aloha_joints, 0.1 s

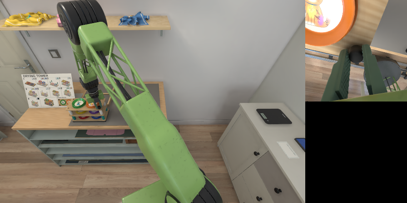R joints -18 50 102 0 28 10, 835 246 161, 0 0 -100, 13 -99 0, 21. Torso joints 816. Base. Camera 14 162 921, 66 -28 -69, -39 -92 0
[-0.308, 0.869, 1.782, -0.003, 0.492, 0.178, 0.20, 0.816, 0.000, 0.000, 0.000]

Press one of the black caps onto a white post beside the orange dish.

[-0.308, 0.886, 1.781, -0.003, 0.479, 0.179, 0.10, 0.815, 0.000, 0.000, 0.000]
